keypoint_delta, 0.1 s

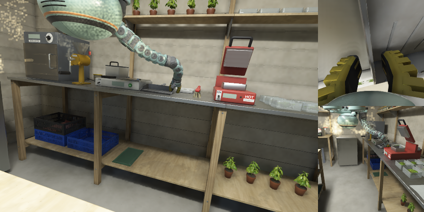R 136 122 1277, -2 80 61, -97 -15 17, 33. Camera 1008, 2 20 98, 100 -8 0

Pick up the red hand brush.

R500487495497499501505501499
